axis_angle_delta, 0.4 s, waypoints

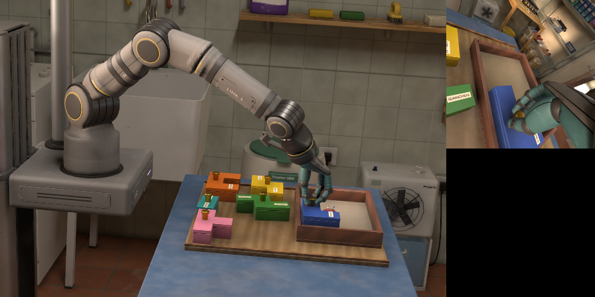R 580 -101 80, -4 -6 -100, 82 57 -7, 6, tips 13 29 105, 19 47 102, 4 49 100. Base. Camera 495 -1647 657, -7 95 -29, 99 9 6

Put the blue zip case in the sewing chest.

position: 0.0 0.0 -1.2; rotation: -0.40 -0.75 -0.53 0.1; gripper: 0.0; thumb: 0.0 1.3 -0.4; index: -0.2 -0.5 -0.2; middle: 0.0 -0.7 -0.4
base: 0.0 0.0 0.0
